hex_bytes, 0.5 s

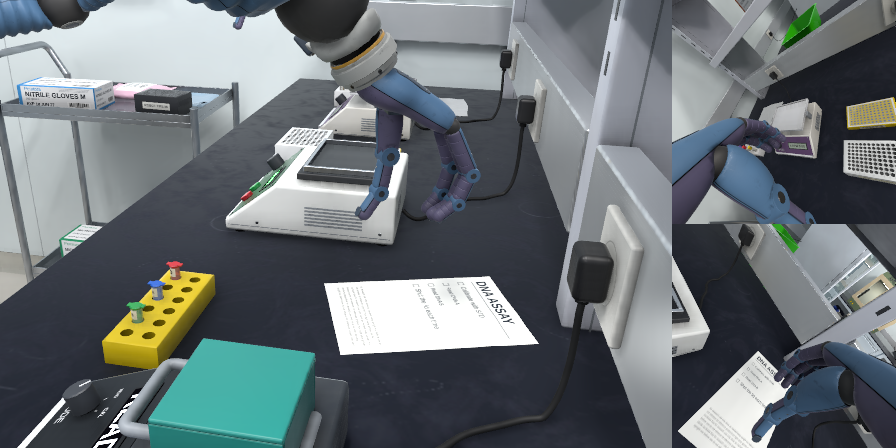R 76 248 622, -3 100 0, 98 3 18, 58, tips 15 1 143, 23 74 142, 6 75 142, -10 75 137. L -122 128 1250, 0 100 0, -83 0 -56, 116, tips 15 27 139, 23 -111 142, 6 -111 142, -10 -112 137. Camera 373, 1 40 92, 100 -2 0

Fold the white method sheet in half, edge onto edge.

7A79158D88157F28909E180188380A8007C17F37FF7DB7F38008008007F980A7F8800800800000800800800800800800800800800800800800
